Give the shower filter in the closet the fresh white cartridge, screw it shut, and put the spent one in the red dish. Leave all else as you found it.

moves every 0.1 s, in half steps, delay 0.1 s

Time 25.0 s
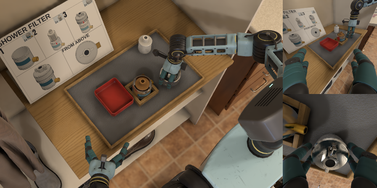C565 R553841431500600500546500589087t519448631i519551631m481552631r481449631e626764418 L492807341510538592599507486112t519566631i519434631m481434631r481566631e532777230

Rt500501500m500499500
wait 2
R501484499
R501466499t500505500i500494500m500495500r500505500e509496503
R501438499t500511500i500488500m500489500r500511500
R501418499501498504500t500511500i500488500m500489500r500511500
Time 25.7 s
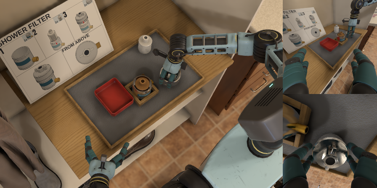C565 R553838431500600500546500589081t518451631i519549631m481549631r481451631e627763419 L492807341510538592599507486112t519566631i519434631m481434631r481566631e532777230

R496412493506490514500t500511500i500501500m500489500r500511500
R483416486510480524500t500512500i500505500m500489500r500511500
R463426472516470538500t500511500m500489500r500511500
R442436459519462552500t500503499i500490499m500495499r500506499
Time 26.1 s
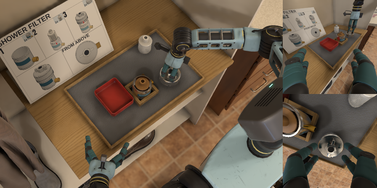C565 R551824429491599504540500592063t518466631i519545631m481536632r481464631e633759421 L492807341510538592599507486112t519566631i519434631m481434631r481566631e532777230

R426448450517456562500t500513497i500468495m500478495r500522495
R418460447515454568500t500502500i500491500m500497500r500503500
R419472448510452569500t500504500i500496500m500494500r500505500
R428482454506452571500t500496501i500502501m500506501r500493501
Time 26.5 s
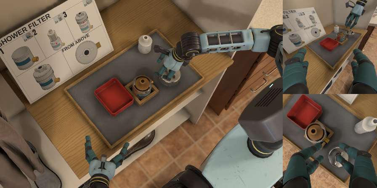C565 R538816422457590507516500599037t518474630i519528630m481524630r481477630e639760420 L492807341510538592599507486112t519566631i519434631m481434631r481566631e532778230

R440490461502454569500m500504501r500495501
R455494469499458564500
R469496480497468551500
R479498490497478537500m500501500
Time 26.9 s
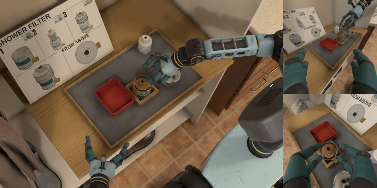C565 R527813415428569492490500599042t518471631i519529631m481528631r481471631e643763418 L492807341510538592599507486112t519566631i519434631m481434631r481566631e532777230

R489500497497490523500
hold
hold
hold
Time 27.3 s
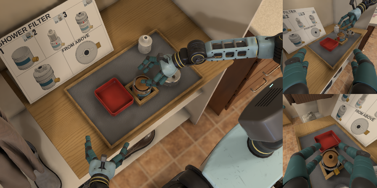C565 R525813414420559486483500599041t518471631i519529631m481529631r481471631e644764417 L492807342510538592599507486112t519566631i519434631m481434631r481566631e532777230

hold
R496508499
R490518499t500503500i500496500m500497500r500504500
R484536499t500508499i500488498m500487497r500513497
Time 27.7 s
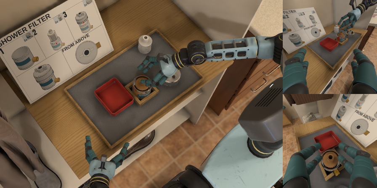C565 R525814414420558486483500599041t518471631i519529631m481529631r481471631e643764417 L492807341510538592599507486112t519566631i519434631m481434631r481566631e532777230

R482548499t500503500i500497500m500497500r500503500
R487548499t500510498i500485496m500484496r500516496
R493538499t500498501i500503501m500504501r500496501
hold
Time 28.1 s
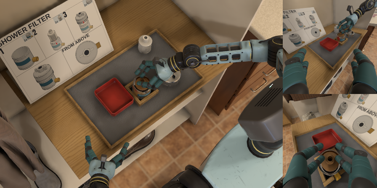C565 R521822414420558486483500599022t518480630i519518629m481518629r481482630e639768416 L492807341510538592599507486112t519566631i519434631m481434631r481566631e532777230

R501510499m500508502r500492502
hold
Rr500498500
hold
hold
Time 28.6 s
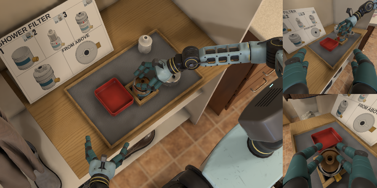C565 R521823414420558486483500599034t518475631i519525631m481526631r481474631e639769415 L492807341510538592599507486112t519566631i519434631m481434631r481566631e532777230

R506498500
R507498501t500505500i500495500m500494500r500506500
Rr500510500
Rt500505500r500507500
Rt500505500i500495500m500494500r500505500
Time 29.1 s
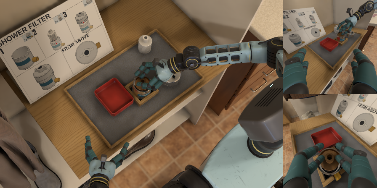C565 R522823414420558486483500599025t518479631i519521631m481521631r481481631e639769415 L492807341510538592599507486112t519566631i519434631m481434631r481566631e532777230

Rt500505500i500495500m500495500r500499500
Rt500503499i500496499m500495499r500505499
Rt500510496i500484494m500483493r500518493
Rt500517491i500474486m500472485r500530485
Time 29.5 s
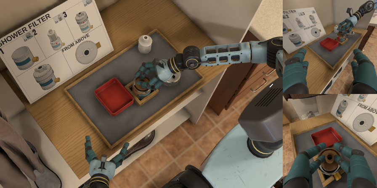C565 R522823415420558486483500599016t518484631i519517631m481518631r481482631e639769416 L492807341510538592599507486112t519566631i519434631m481434631r481566631e532777230

Rt500516492i500475487m500472485r500529485
Rt500507496i500488493m500475487r500526487
Rt500491505i500512506m500500501r500501501
Ri500513506
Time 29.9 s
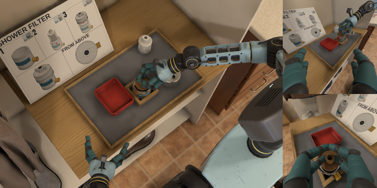C565 R522823415420558486483500599000t518492627i519504626m481516630r481483631e639769415 L492807341510538592599507486112t519566631i519434631m481434631r481566631e532777230

Rt500492504m500499501
Rr500503500
hold
Rt500503499i500497499m500494498r500507498
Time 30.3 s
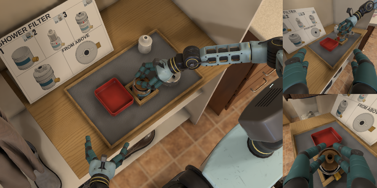C565 R522823415420558486483500599016t518484631i519516631m481518632r481482632e639768416 L492807341510538592599507486112t519566631i519434631m481434631r481566631e532777230

Rt500509497i500488495m500486494r500515494
R501492499t500515494i500479490m500476489r500524489
R501478499t500515493i500477488m500472486r500528486
R501452499t500494503i500507504m500497500r500503500
R501422499i500510505
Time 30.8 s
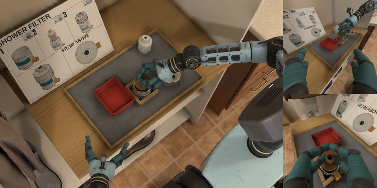C565 R522822415420559486483500599000t518493628i519504626m481516631r481484631e639768416 L492807342510538592599507486112t519566631i519434631m481434631r481566631e532778230

R501406499m500497500r500504499
R499404499m500495499
R483416492500502500500m500494499r500506498
R457434483500504500500m500493498r500507498
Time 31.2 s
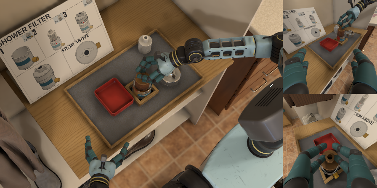C565 R522809414420559487483500599011t518486631i519513631m481518632r481482632e642764418 L492807341510538592599507486112t519566631i519434631m481434631r481566631e532777230

R425456471500506500500
R395480461500508500500m500492497r500508497e397514496
R384502458500510500500r500509497
R388524460500512500500m500491497
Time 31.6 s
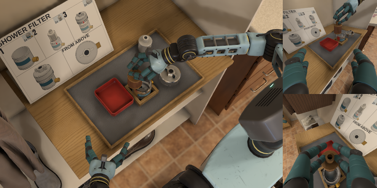C565 R509801410420559489487500599012t518486631i519514631m481517632r481483632e627764418 L492807342510538592599507486112t519566631i519434631m481434631r481566631e532778230

R414542468501512501500r500510497
R445556476501512501500m500490497r500510496
R474558486501510501500m500490496r500511496
R491546492m500489496
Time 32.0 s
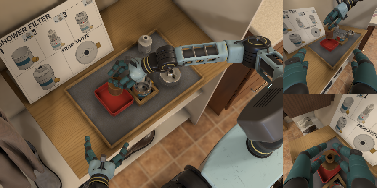C565 R495808405419559494493500600012t518486631i519514631m481517632r481483632e615770413 L491807341510538592599507486112t519566631i519434631m481434631r481566631e532777230

R500532497r500512496
Rm500488496
R503506500500502500500r500513495
Rm500487495
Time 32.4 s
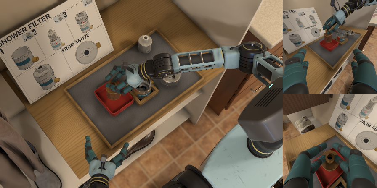C565 R494813405419559496495500600012t518486631i519514631m481517632r481483632e614771411 L492807341510538592599507486112t519566631i519434631m481434631r481566631e532778230

Rr500514495
Rm500486495
hold
Rm500485494r500515494
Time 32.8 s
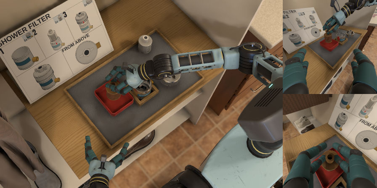C565 R494813405419559497496500600012t518486631i519514631m481517632r481483632e615772411 L492807341510538592599507486112t519566631i519434631m481434631r481566631e532778230

R501508499
R501520499m500484494r500516494
R504534499
R504542499m500483494r500517493
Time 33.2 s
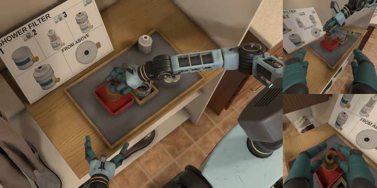C565 R494816405419559496496500600012t518486631i519514631m481517632r481483632e614773411 L492807341510538592599507486112t519566631i519434631m481434631r481566631e532778230

R503542500m500483493
R503538500r500518493
R503528500m500482493
R504518499t500494500i500506500m500488494r500513494
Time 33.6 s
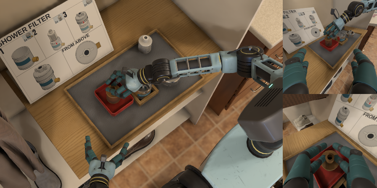C565 R494822405419559496496500600012t518486631i519514631m481516632r481483632e614774409 L492807341510538592599507486112t519566631i519434631m481434631r481566631e532778230

R504510499t500488500i500512500m500495495r500505495
Rm500497495r500504495
Rm500498496r500502495
R503498500m500500498r500501497
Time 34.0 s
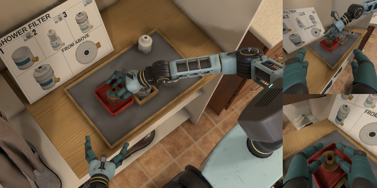C565 R494824405419559497496500600034t518475631i519525631m481518629r481483629e613775408 L492807341510538592599507486112t519566631i519434631m481434631r481566631e532778230

Rm500501499r500499498
Rm500502500r500498500
Rm500503501r500497501
Rm500505502r500495503
Rm500506503r500494503
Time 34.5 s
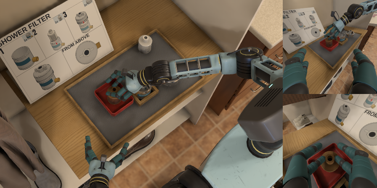C565 R494824405419559497496500600036t518474631i519526631m481520628r481481628e613775408 L492807341510538592599507486112t519566631i519434631m481434631r481566631e532778230

Rm500505502
Rr500496501
hold
R501490499t500497500i500503500m500504500r500496501
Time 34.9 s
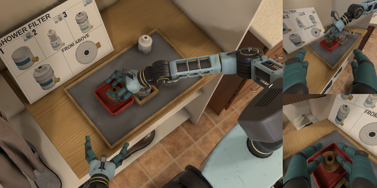C565 R494824405419559497496500600036t518474631i519526631m481525631r481475631e613775408 L492807341510538592599507486112t519566631i519434631m481434631r481566631e532778230

R501478499
R506460503
R509444508500502500500r500498500
R521440530500506500500
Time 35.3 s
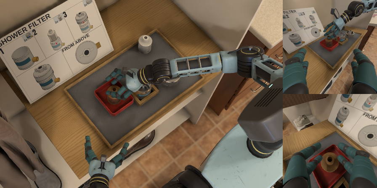C565 R494819405419559497496500600041t518471631i519529631m481529631r481472631e614773410 L492807341510538592599507486112t519566631i519434631m481434631r481566631e532778230

R537450559499512501500
R554466590499518501500
R567484614500522503500
R574494627501524501500
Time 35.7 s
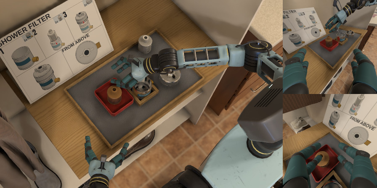C565 R501812418419558504505500600041t518471631i519529631m481529631r481471631e622770414 L492807341510538592599507486112t519566631i519434631m481434631r481566631e532778230

R577502632501526501500
R577502632500526500500
R577504632500528500500
R576504628500528500500
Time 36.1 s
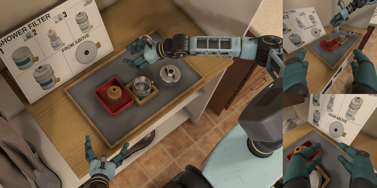C565 R514813441420558515519500598041t518471631i519529631m481529631r481471631e632767417 L492807341510538592599507486112t519566631i519434631m481434631r481566631e532778230

R570504620501528501500
R563504604501526501500
R553502586501526501500
R540500565500522500500
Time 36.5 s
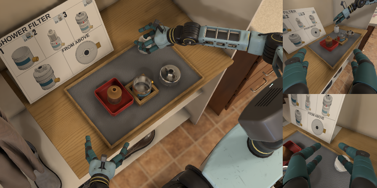C565 R524814459423557527534500594041t518471631i519529631m481529631r481471631e637766418 L492807342510538592599507486112t519566631i519434631m481434631r481566631e532778230

R527500547501516499500
R517500528501510499500
hold
hold
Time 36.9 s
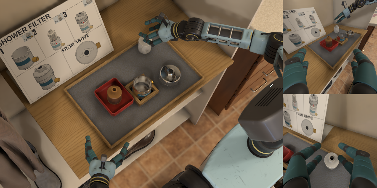C565 R528814465425558533540500591041t518471631i519529631m481529631r481471631e638766417 L492807341510538592599507486112t519566631i519434631m481434631r481566631e532778230

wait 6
R500498497
hold
hold
hold
R497510500
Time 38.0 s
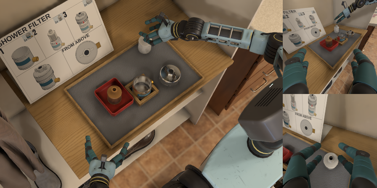C565 R528814466426558533541500591041t518471631i519529631m481529631r481471631e638766417 L492807341510538592599507486112t519566631i519434631m481434631r481566631e532778230

R493522504t500501500i500499500r500501500
R489542506t500508498i500488497m500489498r500512497
R487556507t500503500i500497500m500497500r500504500
R492554506t500511497i500484496m500484496r500517496
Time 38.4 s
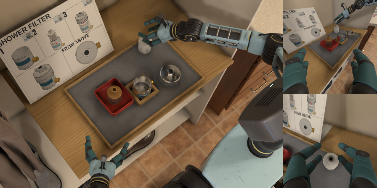C565 R526818466425558533541500591033t518475631i519524630m481525630r481475630e634767417 L492807341510538592599507486112t519566631i519434631m481434631r481566631e532778230

R496542501t500499501i500503501m500502501r500498501
hold
Rm500507502
hold
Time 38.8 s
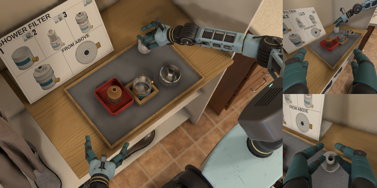C565 R525825467425558533541500591031t518476631i519523630m481523631r481478631e631769416 L492807342510538592599507486112t519566631i519434631m481434631r481566631e532777230

Rr500498500
R501500499
Rr500499500
R503500500
R504498501
R507498501t500506500i500490500m500495500r500504500
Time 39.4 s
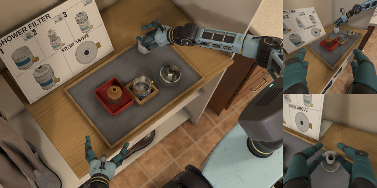C565 R525825467426558533541500591034t518475631i519525631m481526631r481475631e631769416 L492807341510538592599507486112t519566631i519434631m481434631r481566631e532778230

hold
Rt500506500i500495500m500495500r500505500
Rt500505500i500496500m500495500r500504500
Rm500495500r500504500
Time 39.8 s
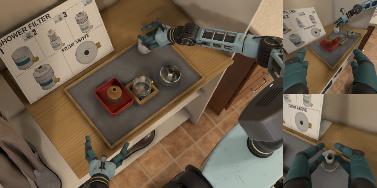C565 R526825467426558533541500591020t518481631i519518631m481521631r481479631e632769416 L492807341510538592599507486112t519566631i519434631m481434631r481566631e532778230

Rm500495500r500504500
Rt500503499i500497499m500497499
Rt500507497i500490496m500490496r500509497
Rt500500499i500500501m500498500r500503500
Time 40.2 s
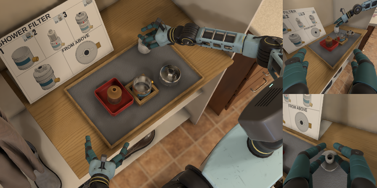C565 R526825467426558533541500591014t518485631i519515631m481518631r481482631e632769416 L492807341510538592599507486112t519566631i519434631m481434631r481566631e532778230

Rt500498501i500502501m500498500r500503500
Rr500504501
Rm500497500r500504500
Rr500505499
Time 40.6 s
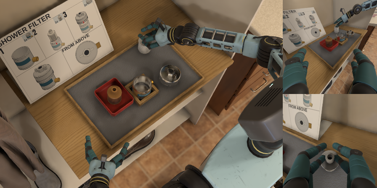C565 R526825467426558533541500591015t518484631i519516631m481518632r481483632e632769416 L492807341510538592599507486112t519566631i519434631m481434631r481566631e532778230

Rm500496499
Rt500502500i500499500r500505499
Rt500505498i500494498m500491497r500509497
R500496500t500509496i500488495m500486494r500515494
R500486500t500501500i500499500m500496499r500504499
R501470499t500498501m500495499r500504499
